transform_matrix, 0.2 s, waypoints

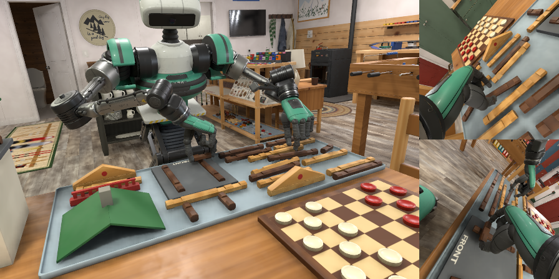R 524 -62 45, 1 2 -100, 2 100 2, 34, tips 15 12 125, 15 76 126, 6 44 63, -10 42 56, -22 42 51. L 602 198 50, 1 0 -100, -98 19 0, 13, tips 15 -27 125, 15 -66 125, 6 -44 74, -10 -40 66, -21 -39 60. Base. Camera 1216 -326 340, -88 36 -32, 40 91 -6
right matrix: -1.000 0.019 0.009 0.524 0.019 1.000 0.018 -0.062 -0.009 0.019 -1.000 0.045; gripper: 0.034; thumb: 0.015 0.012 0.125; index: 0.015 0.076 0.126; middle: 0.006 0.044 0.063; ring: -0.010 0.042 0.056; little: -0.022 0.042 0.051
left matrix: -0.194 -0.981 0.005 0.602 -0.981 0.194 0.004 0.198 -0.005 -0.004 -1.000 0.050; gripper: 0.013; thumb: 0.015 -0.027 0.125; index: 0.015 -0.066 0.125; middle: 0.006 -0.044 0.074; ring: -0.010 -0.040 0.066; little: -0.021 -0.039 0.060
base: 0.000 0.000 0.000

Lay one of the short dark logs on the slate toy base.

right matrix: -1.000 0.002 0.000 0.522 0.002 1.000 0.019 -0.063 0.000 0.019 -1.000 0.042; gripper: 0.019; thumb: 0.015 0.022 0.124; index: 0.016 0.068 0.125; ring: -0.010 0.044 0.055; little: -0.021 0.042 0.051
left matrix: -0.194 -0.981 0.006 0.601 -0.981 0.194 0.004 0.198 -0.005 -0.005 -1.000 0.051; thumb: 0.015 -0.027 0.124; index: 0.014 -0.067 0.125; middle: 0.006 -0.043 0.074
